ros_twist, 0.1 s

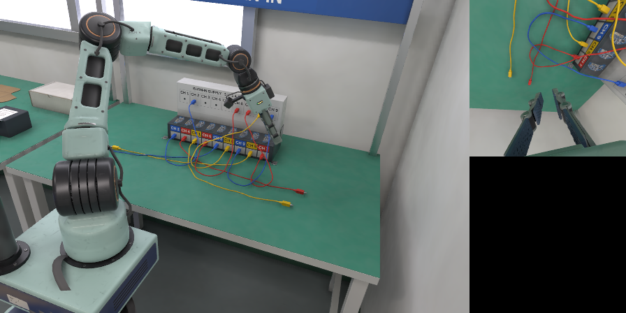R 584 -245 179, 27 -42 -87, 85 53 1, 26. Base. Camera -407 -434 674, 82 26 -50, 34 -94 6

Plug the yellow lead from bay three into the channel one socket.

twist: {linear: {x: -0.128, y: -0.083, z: -0.123}, angular: {x: 0.02, y: 0.01, z: -0.66}}
gripper: {position: 0.026}
cmd_vel: {linear: {x: 0.000, y: 0.000}, angular: {z: 0.00}}
